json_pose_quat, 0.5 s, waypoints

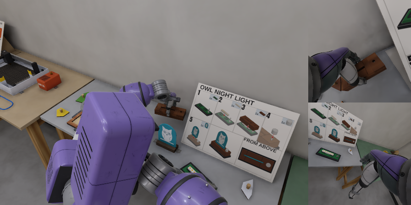R 355 -10 245, 0 0 -100, 100 0 0, 96, tips 15 -12 123, 21 106 124, 4 106 125, -13 107 122. L 533 533 93, 0 0 -100, -66 -75 0, 49, tips 15 -15 125, 24 -79 125, 7 -79 125, -10 -41 57. Base. Camera 145 -329 892, 26 74 -62, 94 -35 -2
{"right": {"position": [0.355, -0.010, 0.245], "rotation": [0.000, 0.707, 0.707, 0.000], "gripper": 0.096, "thumb": [0.015, -0.012, 0.123], "index": [0.021, 0.106, 0.124], "middle": [0.004, 0.106, 0.125], "ring": [-0.013, 0.107, 0.122]}, "left": {"position": [0.533, 0.533, 0.093], "rotation": [0.001, -0.935, 0.355, -0.002], "gripper": 0.049, "thumb": [0.015, -0.015, 0.125], "index": [0.024, -0.079, 0.125], "middle": [0.007, -0.079, 0.125], "ring": [-0.010, -0.041, 0.057]}, "base": [0.000, 0.000, 0.000]}

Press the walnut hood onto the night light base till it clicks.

{"left": {"position": [0.486, 0.462, 0.185], "rotation": [-0.002, -0.882, 0.471, 0.001], "gripper": 0.034, "thumb": [0.020, -0.065, 0.104], "index": [0.021, -0.050, 0.118], "middle": [0.006, -0.052, 0.116], "ring": [-0.010, -0.043, 0.056]}}
